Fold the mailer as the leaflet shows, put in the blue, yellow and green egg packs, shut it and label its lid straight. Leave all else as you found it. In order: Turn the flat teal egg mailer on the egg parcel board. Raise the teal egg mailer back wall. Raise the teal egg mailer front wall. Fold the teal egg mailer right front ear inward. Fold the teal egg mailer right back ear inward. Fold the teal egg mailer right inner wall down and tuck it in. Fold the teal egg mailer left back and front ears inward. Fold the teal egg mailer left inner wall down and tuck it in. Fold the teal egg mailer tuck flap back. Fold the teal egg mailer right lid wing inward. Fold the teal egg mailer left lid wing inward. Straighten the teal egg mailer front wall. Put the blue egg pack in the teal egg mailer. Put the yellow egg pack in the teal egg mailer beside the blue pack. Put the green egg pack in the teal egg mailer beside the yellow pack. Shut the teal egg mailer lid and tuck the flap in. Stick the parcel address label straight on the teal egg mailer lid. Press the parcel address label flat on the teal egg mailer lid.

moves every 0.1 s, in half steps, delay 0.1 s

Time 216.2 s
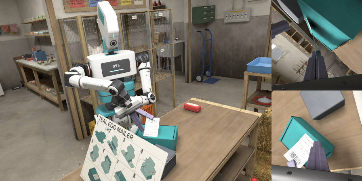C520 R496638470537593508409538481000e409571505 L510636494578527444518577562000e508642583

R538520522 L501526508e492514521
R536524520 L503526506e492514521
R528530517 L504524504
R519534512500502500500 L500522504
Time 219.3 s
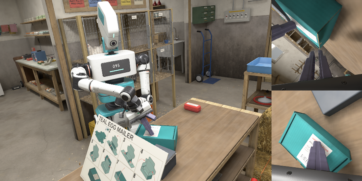C520 R506648476537593507409538481000e416576507 L514642506578527443518577561011e505651599

R512488535 L517478528500500500540
R516498562 L521472534500500500540
R511514547 L524470537500500500540
R505520515 L530470537500498500540
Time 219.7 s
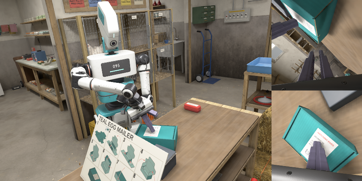C520 R509647485537593508409537481000e415574507 L518637512578527443518577561037e507653604

R500516500 L536472538500498500540e513506526
R500508498 L542474539500500500540e515508532
R500496498 L548476539500500498540e512508535
R502484504 L550476539500498498540e506508539
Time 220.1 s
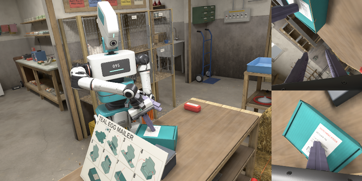C520 R509649486537593507409538481000e415574507 L526631521577527443518577561051e511654611

R509486533 L548476539500498500540e500506538
R516498562 L546476539500500500534e506504537
R513516548 L543478537
R504522517 L539482530
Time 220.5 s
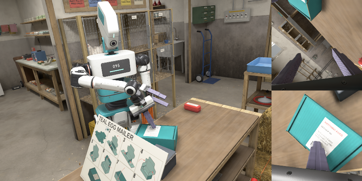C520 R511647493537593508409537481000e415571507 L536626528577528443518577562093e512655617

R500516500 L528488521
R500506498 L519490514
R500494498 L511496507
R500482498
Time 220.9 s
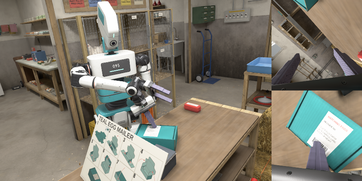C520 R511649495537593507409538481000e415572507 L542623534578527443518577562100e515655621

R500482500
hold
hold
R500500498
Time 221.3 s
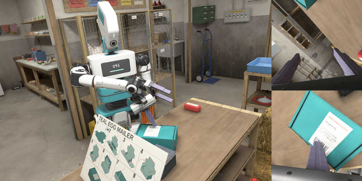C520 R511646495537593508409537481000e415571507 L543623534578527443518577562100e515655621

R498496498500500500540
R494476501500500500540
R485456505500500500540
R467442509500500500540
R448436515500500500540
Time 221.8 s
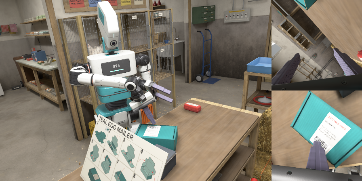C520 R510641495537593508409537481000e412568507 L543623534578527443518577562100e515655621

R428438521500498500540
R415442525500498500540e413456501
R413448525502500500540
R419452524502500502525
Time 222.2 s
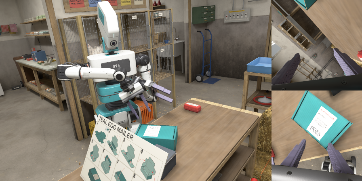C520 R495628499537593507409538481075e396558506 L543623534578527443518577562100e515655621

R436462518
R456474514
R477488508
hold
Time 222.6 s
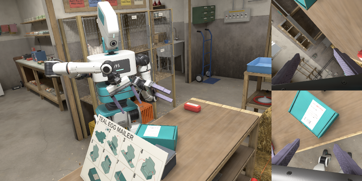C520 R480619504537593507409538481100e381554509 L543622534578527443518577562100e515655621

hold
hold
hold
hold
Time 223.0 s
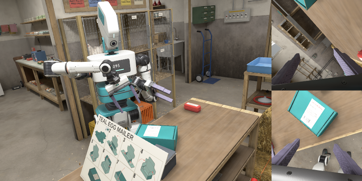C520 R480619504536593508409537481100e381554508 L543623534578527443518577562100e515655621

hold
hold
hold
hold
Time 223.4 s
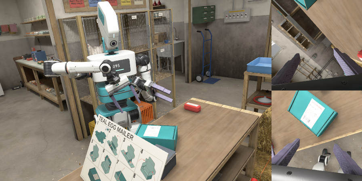C520 R480619504536593508409537481100e381554508 L543623534578527443518577562100e515655621

hold
hold
hold
hold
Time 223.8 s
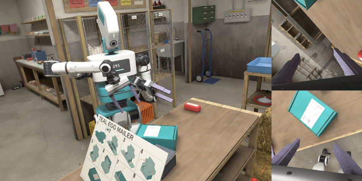C520 R480619504536593508409537481100e381554508 L543623534578527443518577562100e515655621

done
